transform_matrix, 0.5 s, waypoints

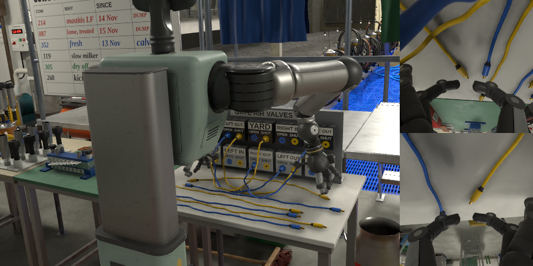R 557 -315 43, 1 -31 -95, 100 0 1, 21, tips 0 -20 129, 23 102 129, 0 19 131, -23 103 129. L 531 238 42, 3 30 -95, -100 3 -2, 21, tips 0 20 129, 23 -98 133, 0 -19 130, -23 -103 129. Base. Camera -842 -633 668, 83 49 -27, 50 -87 -6
right matrix: 0.003 1.000 0.012 0.557 0.951 0.001 -0.308 -0.315 -0.308 0.012 -0.951 0.043; gripper: 0.021; thumb: 0.000 -0.020 0.129; index: 0.023 0.102 0.129; middle: 0.000 0.019 0.131; ring: -0.023 0.103 0.129
left matrix: -0.024 -0.999 0.028 0.531 -0.954 0.031 0.297 0.238 -0.297 -0.020 -0.955 0.042; gripper: 0.021; thumb: 0.000 0.020 0.129; index: 0.023 -0.098 0.133; middle: 0.000 -0.019 0.130; ring: -0.023 -0.103 0.129
base: 0.000 0.000 0.000

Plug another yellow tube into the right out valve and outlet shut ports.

right matrix: 0.021 0.997 0.070 0.574 0.931 0.006 -0.364 -0.311 -0.364 0.073 -0.929 0.041; middle: 0.000 0.018 0.131
left matrix: -0.012 -0.996 0.094 0.550 -0.937 0.044 0.348 0.233 -0.350 -0.084 -0.933 0.040; index: 0.023 -0.108 0.125; middle: 0.000 -0.020 0.130
